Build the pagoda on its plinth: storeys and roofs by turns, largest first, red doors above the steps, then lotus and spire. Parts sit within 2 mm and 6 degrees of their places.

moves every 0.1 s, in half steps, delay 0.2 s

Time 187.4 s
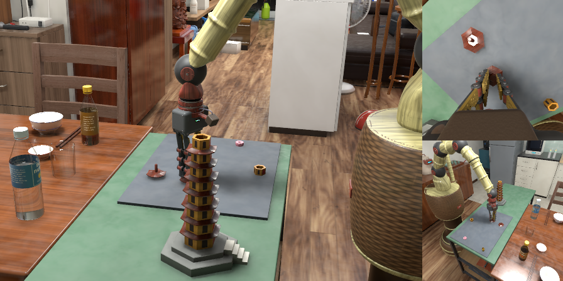C521 R487650581499600501567500574018e552498570

R503496501500500500492
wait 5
R503486501
R501472497
R502452484
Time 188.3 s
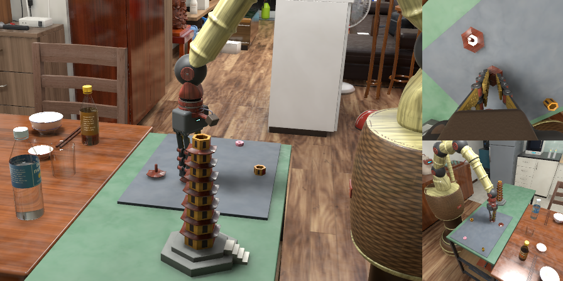C521 R487650581500600501567500574018e552498570

R506436469
R508422453
R508414444
R506414439
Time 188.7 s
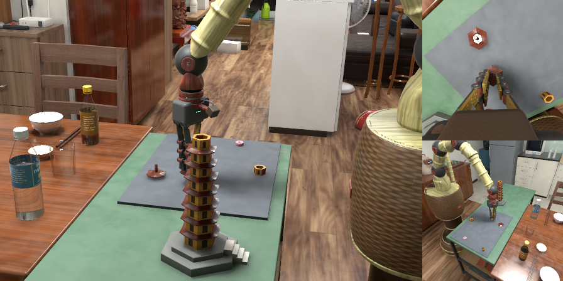C521 R487641578499600501567500574018e556492567

R506414439
R508416438499498498500
R508416438
R509416435
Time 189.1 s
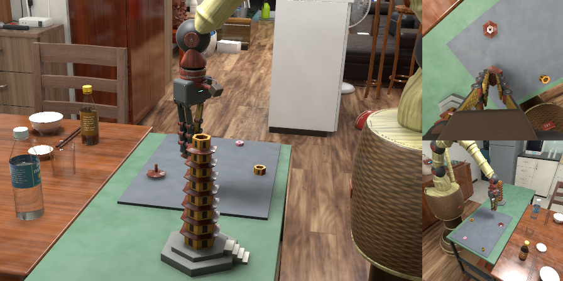C521 R488624565499600501567500574018e565481560

R509416435
R506416434
R508418433
R507420431
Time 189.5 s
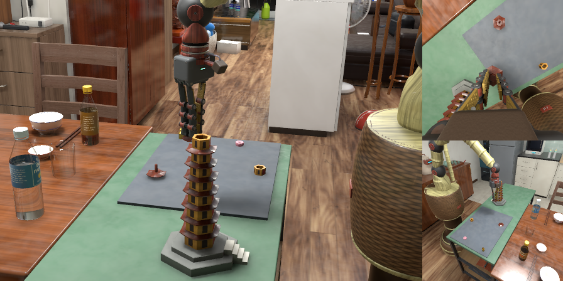C521 R490606551499600501567500575018e574473553

R508422429
R509426426497498499500
R510430422
R510438417
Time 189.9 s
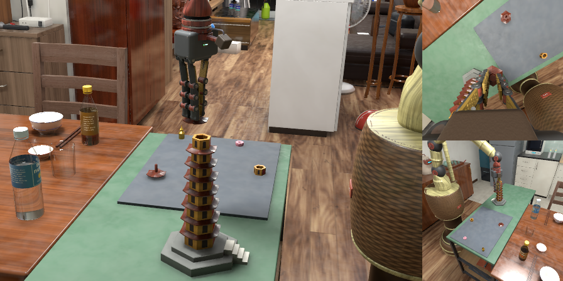C521 R491590536499600501567500575018e582467548

R509448411
R510468404
R510486402
R511504410
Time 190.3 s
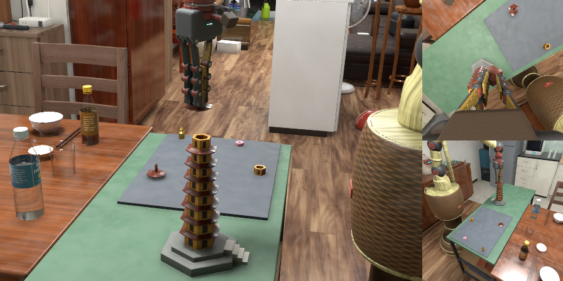C521 R493577518499600501566500575018e586464542

R509512426
R507518456
R505518481
hold
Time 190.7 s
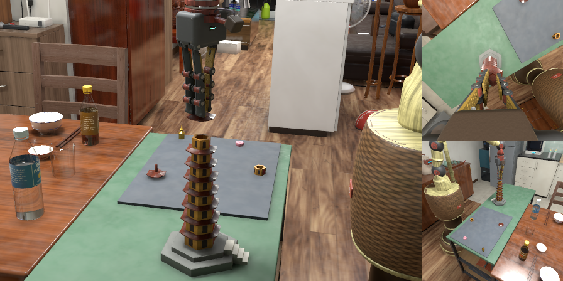C521 R495578499499600501566500575018e585466535

R503502501
hold
hold
hold
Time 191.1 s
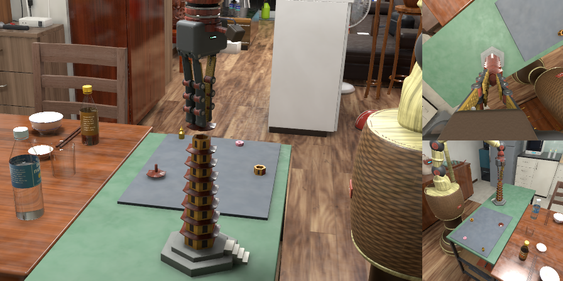C521 R495580496499600500566501575018e584467534

R503496503
hold
hold
hold
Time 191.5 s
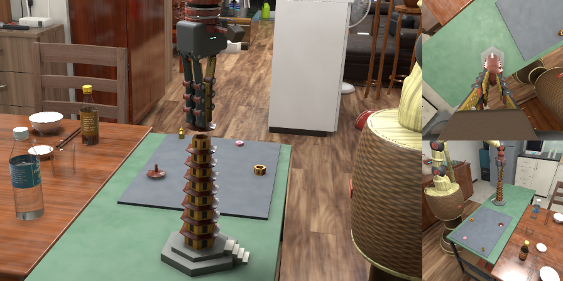C521 R495581496499600500566500575018e584467534

R503508501
R503518501
R503520501
R503510501
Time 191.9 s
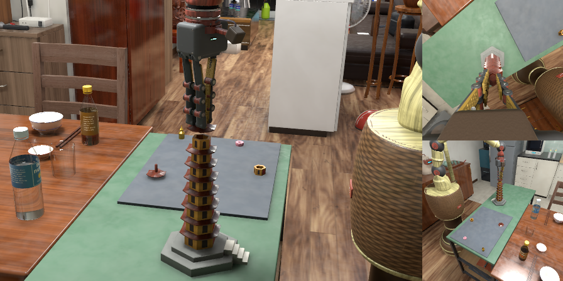C521 R495582496500600500566500575018e583467534

R503504501
R503502503
R503502503
R503502503501500502510
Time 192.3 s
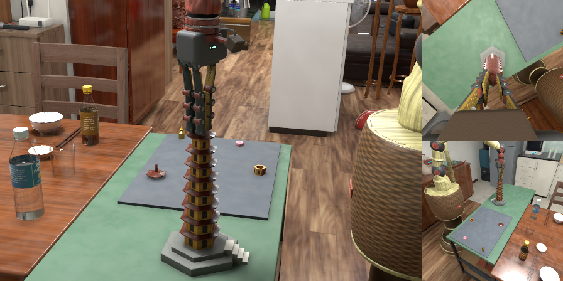C521 R495585496499600500566500575018e582468533

hold
hold
hold
hold
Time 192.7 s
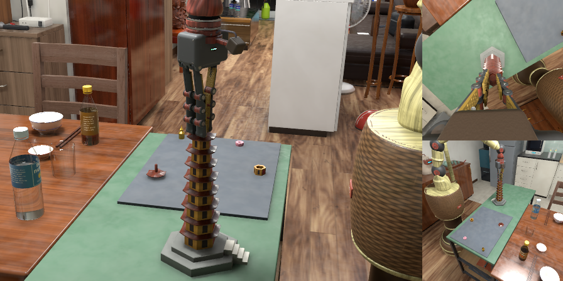C521 R495586496499600500566501575018e582468533

hold
hold
hold
hold
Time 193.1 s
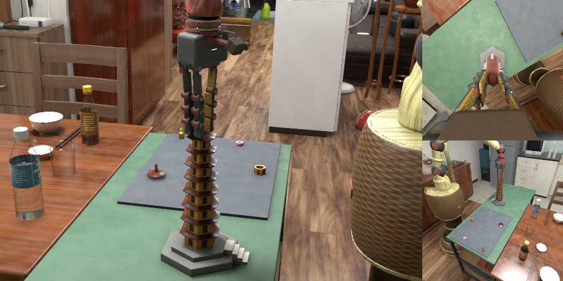C521 R495586496499600500566501575028e582468533

hold
R503486501
R504474505
R511468519
R520472541500502500518
R528484564500506500500
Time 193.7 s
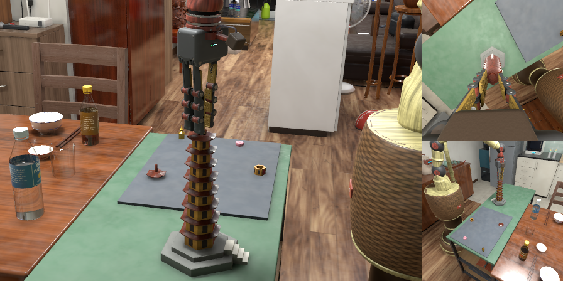C521 R495584496499600500566501575028e583467533

R533500581499510498500
R538520588499512498500
R536534589500516500500
R538542588502518499500
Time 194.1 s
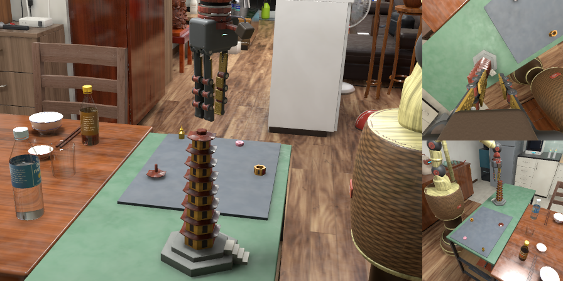C521 R500581508499600500569501572032e589463539

R538544588502518499500
R538546586502518499500
R538548586502518499500
R537550584502516499500
